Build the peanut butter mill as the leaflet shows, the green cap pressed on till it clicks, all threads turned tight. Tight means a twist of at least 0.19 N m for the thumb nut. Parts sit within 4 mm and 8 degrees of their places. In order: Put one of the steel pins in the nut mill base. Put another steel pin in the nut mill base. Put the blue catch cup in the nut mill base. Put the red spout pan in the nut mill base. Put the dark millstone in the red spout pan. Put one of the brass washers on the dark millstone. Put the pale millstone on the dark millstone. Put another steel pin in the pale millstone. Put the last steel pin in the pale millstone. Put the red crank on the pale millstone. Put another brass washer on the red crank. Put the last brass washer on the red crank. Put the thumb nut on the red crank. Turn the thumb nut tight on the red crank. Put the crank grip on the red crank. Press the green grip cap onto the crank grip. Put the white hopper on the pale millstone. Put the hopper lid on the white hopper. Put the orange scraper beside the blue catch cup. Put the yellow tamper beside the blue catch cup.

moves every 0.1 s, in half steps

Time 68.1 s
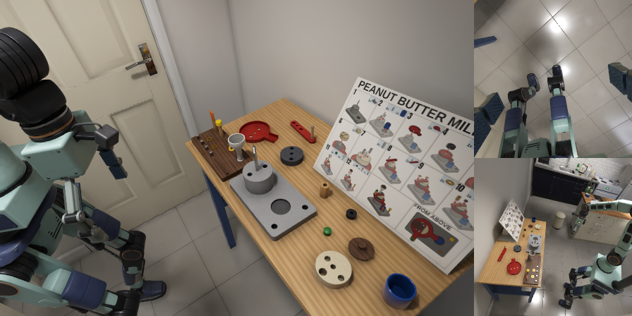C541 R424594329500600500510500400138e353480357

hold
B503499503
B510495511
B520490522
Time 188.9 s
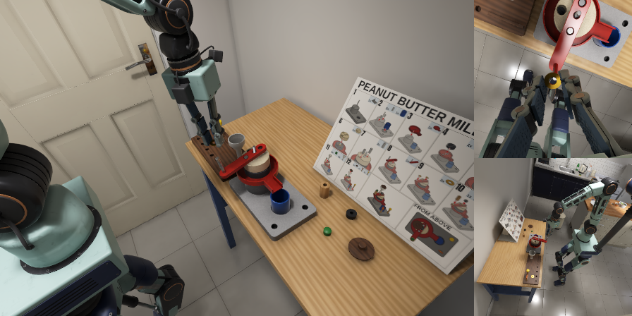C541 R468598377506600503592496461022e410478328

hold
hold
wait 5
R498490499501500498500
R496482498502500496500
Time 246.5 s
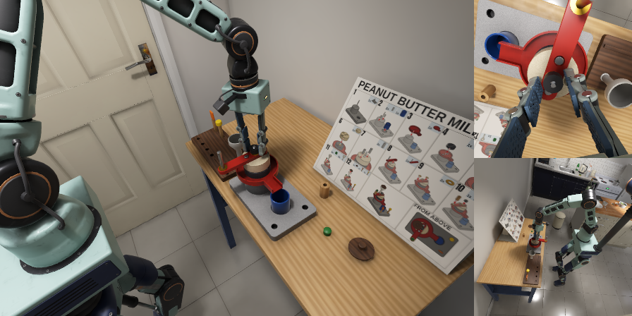C541 R491618389500600500407500537035e425495366

R500500500500382500500
R500500500500390500486
R498500499500432500500
hold
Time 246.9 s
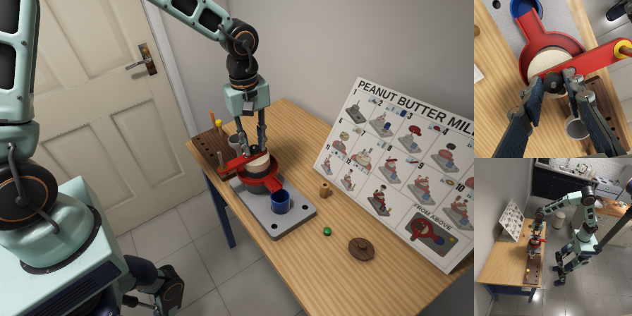C541 R491618389500600500406500466027e428493361

hold
R500500500501500503500
R500500500499500502492
R500500500500502500500
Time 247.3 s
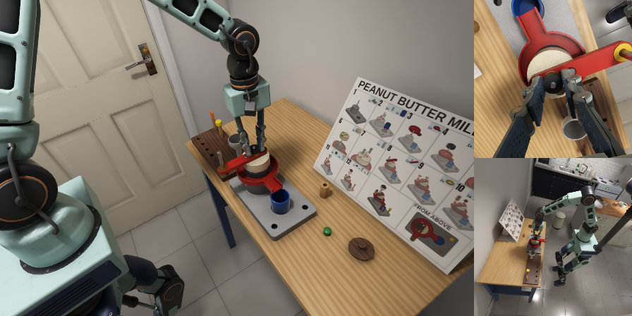C541 R491618389500600500407500464026e429493361

R500500500500510500500
R500500500500518500500
R500500500500496500500
hold
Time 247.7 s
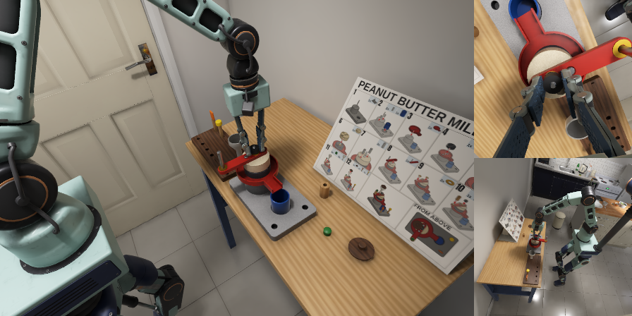C541 R491618389500600500406500467026e429493361

hold
hold
hold
R500500500500548500500
R500500500500590500500
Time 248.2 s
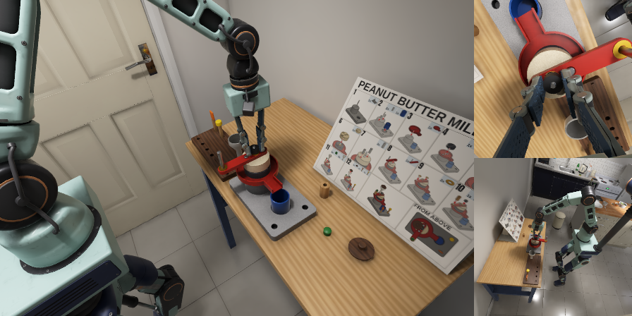C541 R491618389500600500403500477027e428494362

R501500503498570499500
R502500501498526499500
R500500500
R500500500501500498504
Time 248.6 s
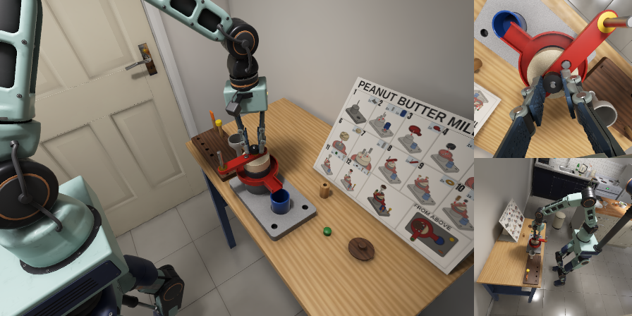C541 R491618389500600500400500508025e427494364

hold
hold
R500500500500530500500
R500500500500556500500
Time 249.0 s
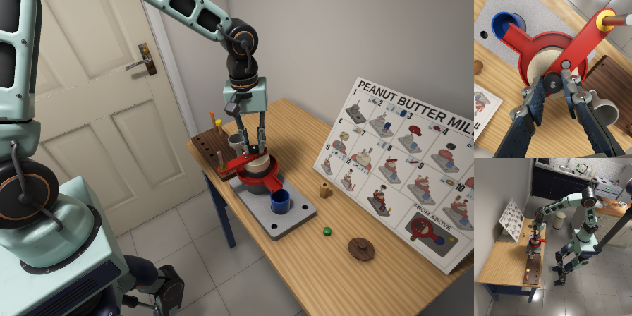C541 R491618389500600500401500517025e426495365

R502500501500542500500
hold
hold
R500500500500464500500
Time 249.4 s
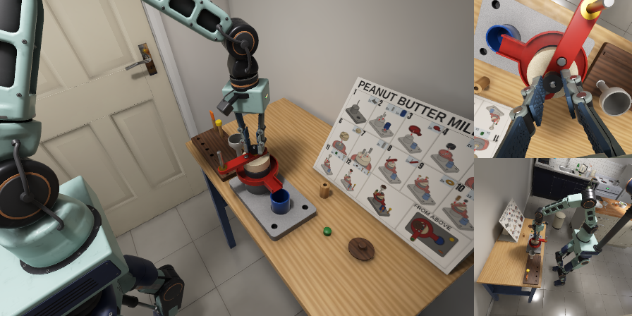C541 R491618389500600500406500534025e425495366

R500500500500426500500
R501500498500408500500
R501500498502404501500
R501500498502406501500
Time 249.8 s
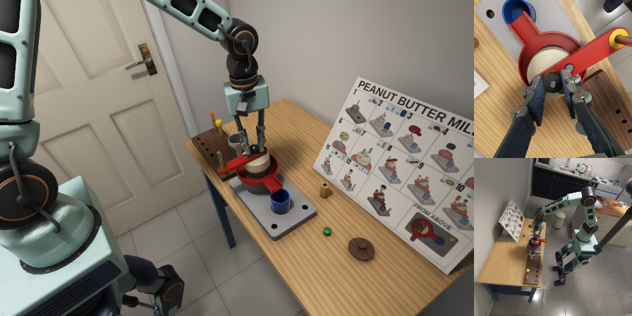C541 R491618389500600500404500474025e428494362

R501500498500406500500
R501500498500406500500
R501500498500412500512
R503500499500446500500
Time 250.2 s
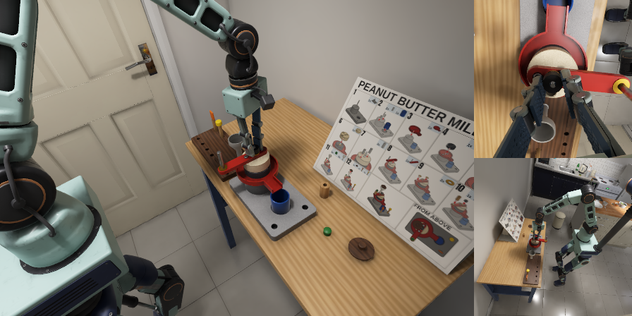C541 R491618389500600500442500419027e431492357

R500500500500480500500
hold
R499500502500494500500
R500500500500464500500
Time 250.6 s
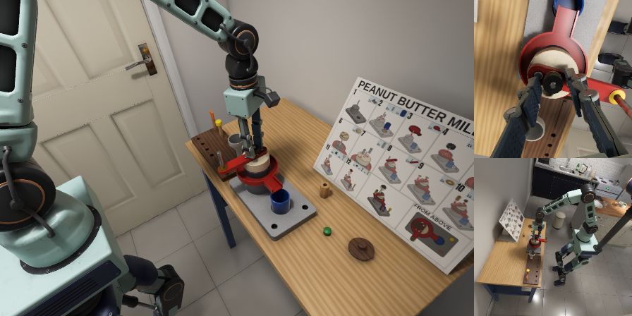C541 R491618389501600500451500413037e432492356

R500500500500428500500
R501498498500412500500
R500500500500408500500
R500500500500408500500
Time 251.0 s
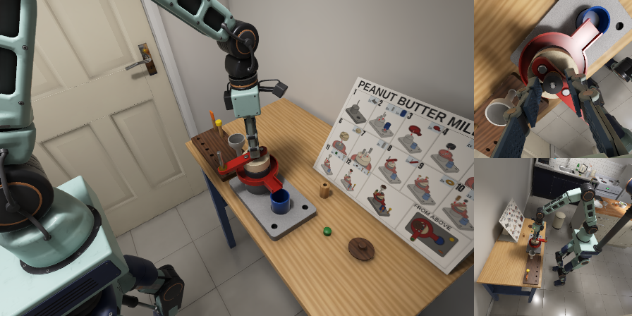C541 R491618389501600500509500400037e434492352

R500502500500416500500
R500508500500448500500
R500516500
R500518500499498502500
